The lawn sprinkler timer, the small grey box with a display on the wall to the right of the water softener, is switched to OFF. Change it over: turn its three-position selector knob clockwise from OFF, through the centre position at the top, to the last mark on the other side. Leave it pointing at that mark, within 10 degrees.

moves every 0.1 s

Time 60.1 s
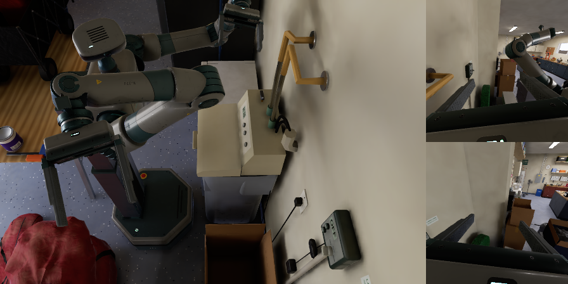C557 R443645303533529410406510469128e489657398 L520676465495507400402478503128e497744568

R498500500 L498499500
R502501497500498501500
R509503494499496504500
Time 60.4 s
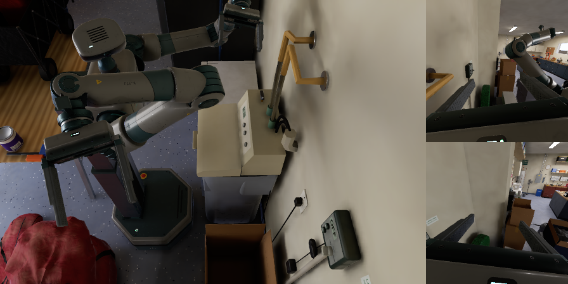C557 R443646303533529410406510468128e489657398 L520676465495507400402478503128e497744568

R518506488498492507500
R528510483498489511500
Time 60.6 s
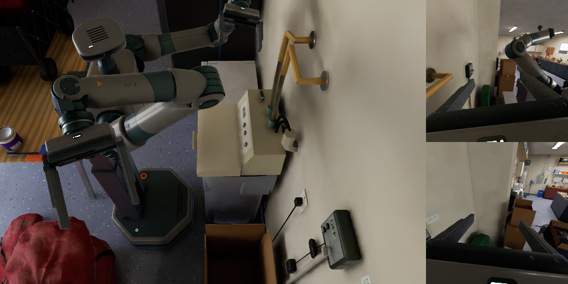C557 R445646302535529411407507465128e490657398 L520676465495507400402478503128e497744568

R536514479497486514500
R542517476496483515500
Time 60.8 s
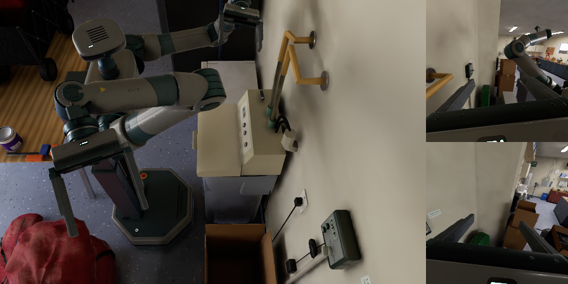C557 R450648299539531413409500459128e491659396 L520676465495507400402478503128e497744568

R545520476495481516500
R546522477494480516496
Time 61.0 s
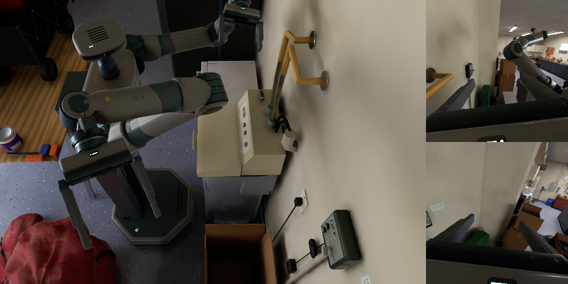C557 R458651295545532417414491450128e492660394 L520676465495507400402478503128e497744568

R547524479494480515500
R547526481493479514492
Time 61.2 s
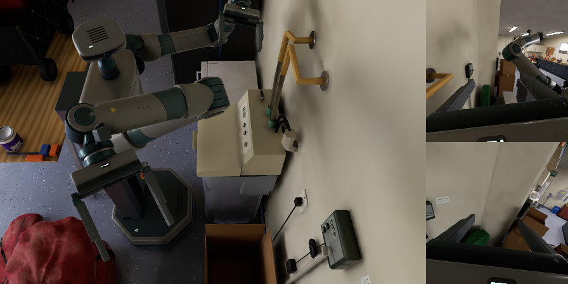C557 R465655292551534421421482442124e493662392 L520676465495507400402478503128e497744568

R547527483493479514500
R547528485492478513491e507510493
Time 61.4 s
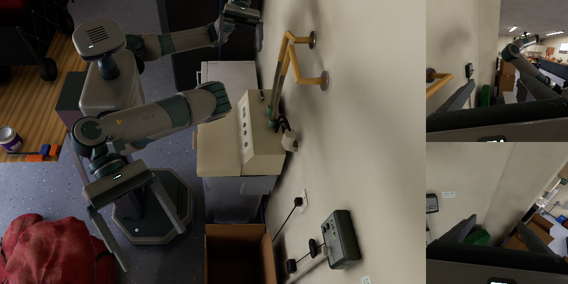C557 R473659289557535425429474434116e494664390 L520676465495507400402478503128e497744568

R547530486492478512500e505507496
R546531489491478511491e505508495
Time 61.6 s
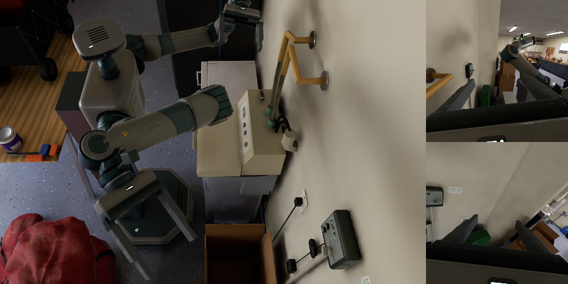C557 R481664287563536431440467428107e495665389 L520676465495507400402478503128e497744568

R545532491490478510500e504507496
R544534493490478510490e502504497
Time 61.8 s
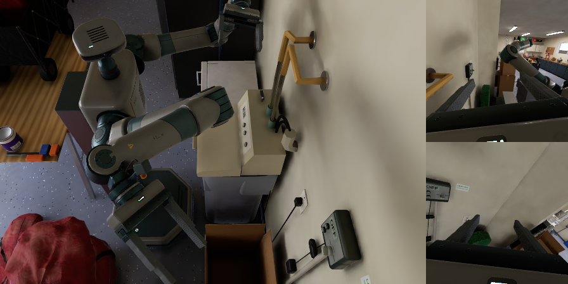C557 R488669285568537437451460423098e495666388 L520676465495507400402478503128e497744568

R544535495489478509500e502505495
R543536498489477507491e500501496
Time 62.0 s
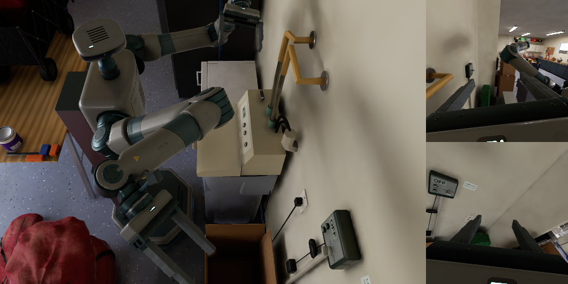C557 R495674284574537443462453420088e495666387 L520676465495507400402478503128e497744568

R542538500488477506500e501503494
R541538503488477505489e502504492
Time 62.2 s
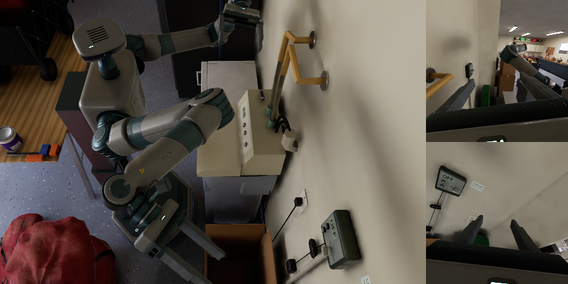C557 R502680284579536451474447419079e495666386 L520676465495507400402478503128e497744568

R541539505487478504500e500501493
R541540508487478502489e499500492
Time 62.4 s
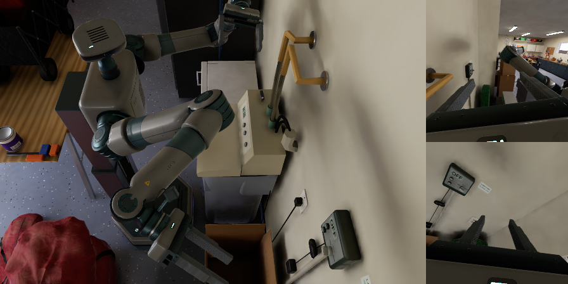C557 R509686284584535458485441421068e495666384 L520676465495507400402478503128e497744568

R541541511486478500500e496497492
R540541514486478499489e496498489
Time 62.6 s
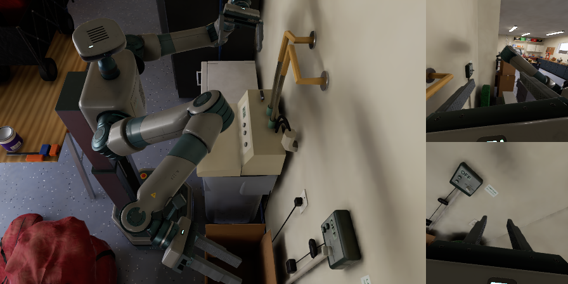C557 R514691285587534464493436423057e495666383 L520676465495507400402478503128e497744568

R541541516485479497500e497500488
R542541519485479496500e495497486
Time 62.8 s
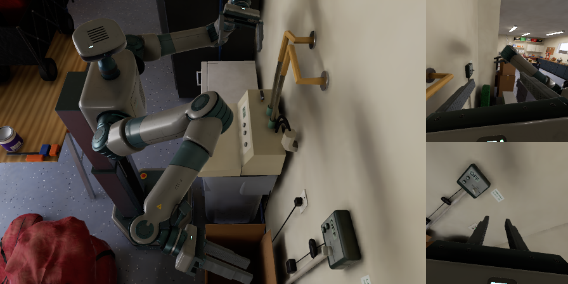C557 R522699288592530474503429430046e494665381 L520676465495507400402478503128e497744568

R545542522484480494500e496499486
R548541524483481492500e495498483
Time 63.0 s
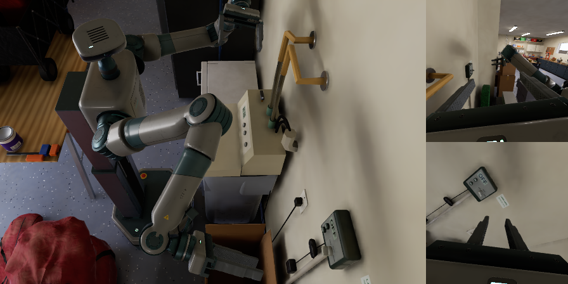C557 R529706291595525482508423436046e493665379 L520676465495507400402478503128e497744568

R552540526483483491500e496500482
R555538527483485489500e497503481
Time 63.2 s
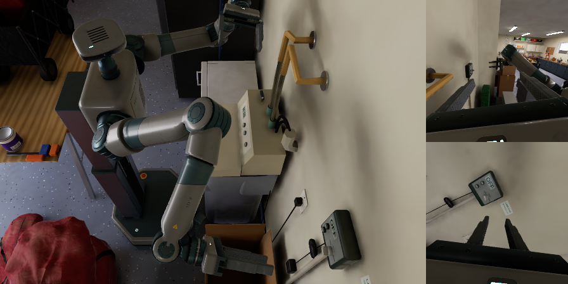C557 R537713295598519489510417445046e492665376 L520676465495507400402478503128e497744568

R556534527485488489500e503510484
R554529526487490489500e511520491
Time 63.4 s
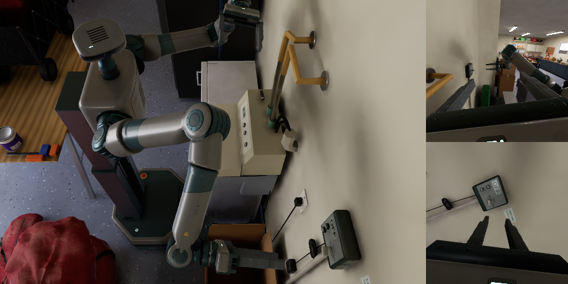C557 R546719299599512495509412453046e492665372 L520676465495507400402478503128e497744568

R549523522489493490500e516526497
R542518519491495492500
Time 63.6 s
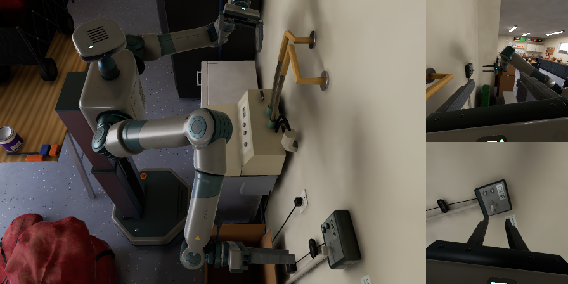C557 R554723303600506499506409459046e494669371 L520676465495507400402478503128e497744568

R533513514493497494500
R523509510495498496500
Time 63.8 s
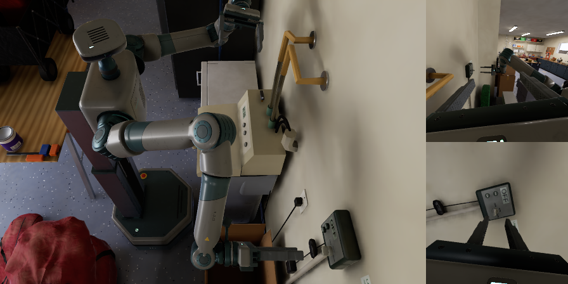C557 R561726305600503501503407463046e496673372 L520677465495507400402478503128e497744568

R514505507497499497500
hold
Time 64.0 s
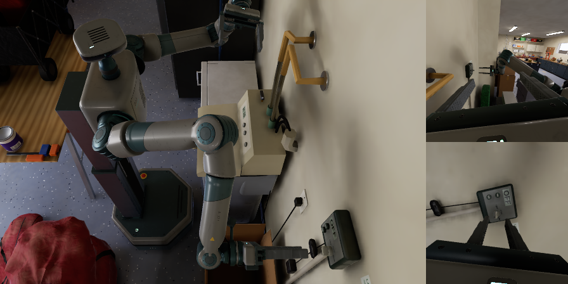C557 R564727306600501502501406465046e498675372 L520676465495507400402478503128e497744568

R502500502
hold
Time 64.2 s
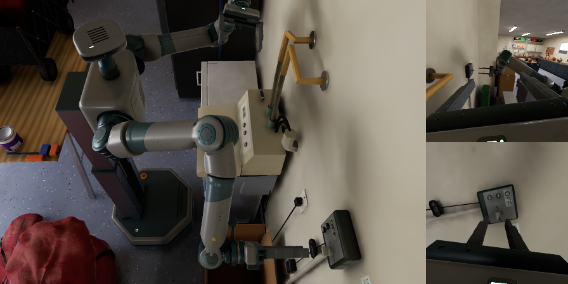C557 R564727307600500502501406465046e498675372 L520676465495507400402478503128e497744568

hold
hold
hold
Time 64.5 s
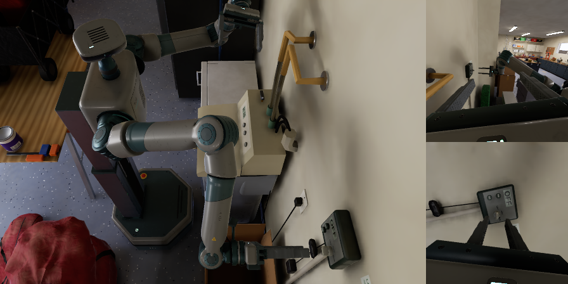C557 R564727307600500502501406465046e498675372 L520676465495507400402478503128e497744568

hold
R498498501
R497497501
hold
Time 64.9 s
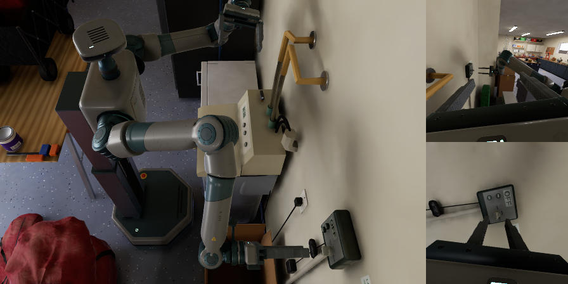C557 R564727307600500502501406465046e498675372 L520676465495507400402478503128e497744568

hold
hold
hold
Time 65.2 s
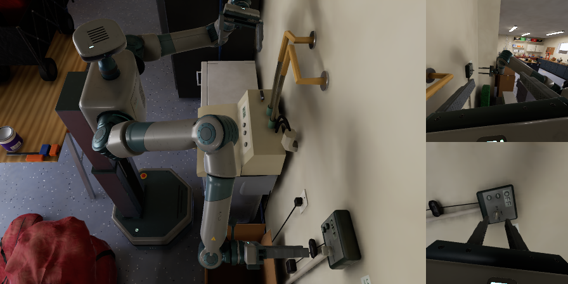C557 R564727307600500502501406465046e498675373 L520676465495507400402478503128e497744568

R506499501500500500492
R515500501500500500485
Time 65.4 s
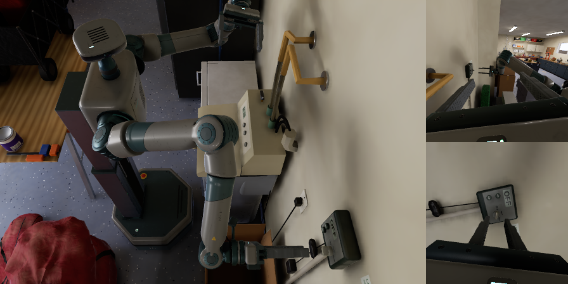C557 R565727307600500502501406465031e498675373 L520676465495507400402478503128e497744568

R525500502
R530500502500500500494
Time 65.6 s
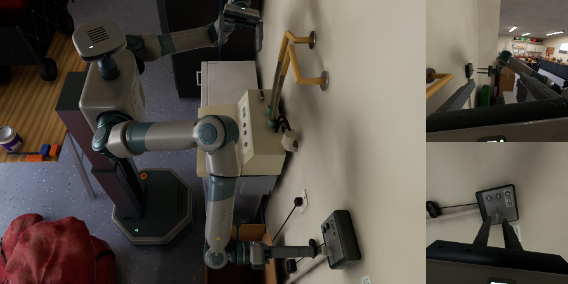C557 R569727307600500502501406465025e499676373 L520676465495507400402478503128e497744568

R530500502
R526500501
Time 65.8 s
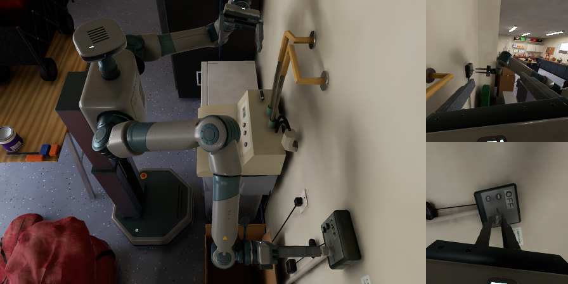C557 R574727307600500503501406465025e500677374 L520676465495507400402478503128e497744568

R519500501
R513499500
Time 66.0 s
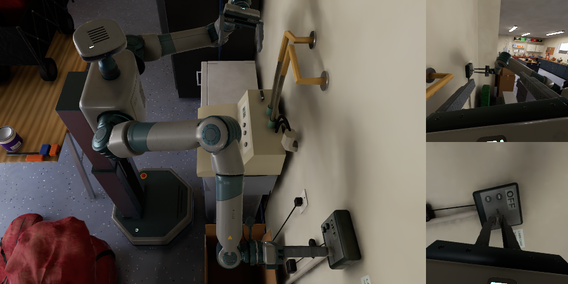C557 R578727307600500502501406465025e500678374 L520676465495507400402478503128e497744568

L498499500
hold
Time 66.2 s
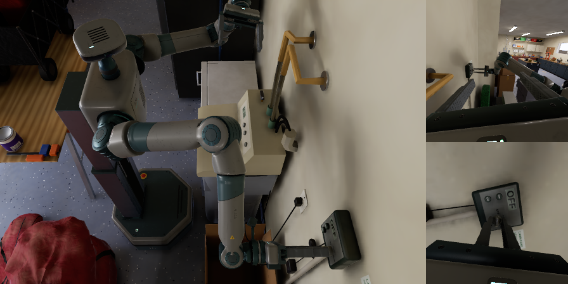C557 R579727307600500502501406465025e501679375 L520676465495507400402478503128e497744568

hold
R499499501500500500475
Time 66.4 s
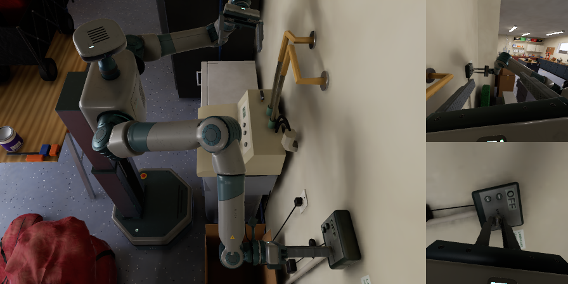C557 R579727307600500502501406465025e501679375 L520676465495507400402478503128e497744568

hold
hold
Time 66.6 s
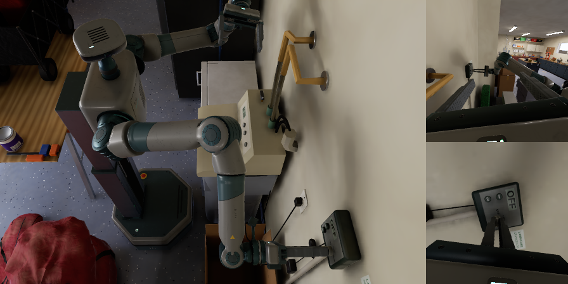C557 R579727307600500502501406465011e501679375 L520676464495507400402478503128e497744568

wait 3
R499498501508500500500
R499498501518500500500
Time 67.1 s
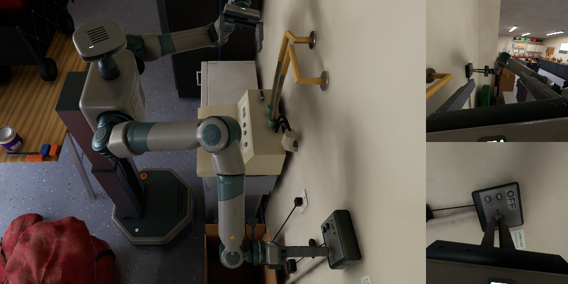C557 R579727307600500502501407464011e501679375 L520676464495507400402478503128e498744568

R499498501534500500500
R499498501547500500500
